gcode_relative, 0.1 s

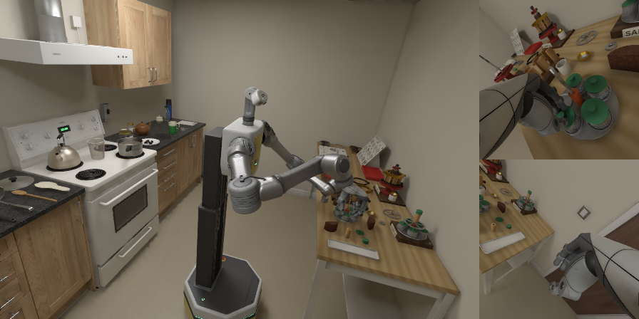R 588 -389 1243, 0 0 -100, 96 30 0, 33, tips 15 26 134, 25 75 135, 7 75 135, -11 43 71. L 676 270 906, 2 3 -100, -50 -87 -4, 15, tips 16 -34 134, 26 -64 136, 7 -67 135, -11 -47 60. Base. Camera 360 -1341 1772, -22 90 -37, 96 27 9

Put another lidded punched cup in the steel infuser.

T1 G91 G1 X0.0 Y0.0 Z0.0 A0.0 B0.0 C0.0 S32.6
T2 G91 G1 X0.1 Y0.1 Z16.0 A0.0 B0.0 C0.0 S34.3
T2 M100 (thumb) 0.1 1.2 0.1
T2 M100 (index) -0.5 -1.7 0.0
T2 M100 (middle) 0.0 -1.3 0.0
T2 M100 (ring) 0.0 0.9 1.6
